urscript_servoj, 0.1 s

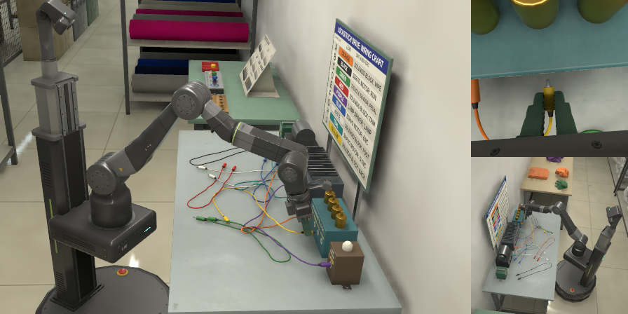R joints -11 51 52 7 61 -24, 758 97 55, 25 16 -95, 54 -84 0, 11. Torso joints 296. Base. Camera 1137 -1179 921, -40 81 -43, 88 47 5
servoj([-0.1943, 0.8874, 0.9099, 0.1281, 1.0633, -0.4162])
rq_move(229)
set_torso([0.296])
set_base([0.000, 0.000, 0.0000])

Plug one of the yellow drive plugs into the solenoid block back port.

servoj([-0.1948, 0.8897, 0.9057, 0.1276, 1.0655, -0.4152])
rq_move(254)
set_base([0.000, 0.000, -0.0001])
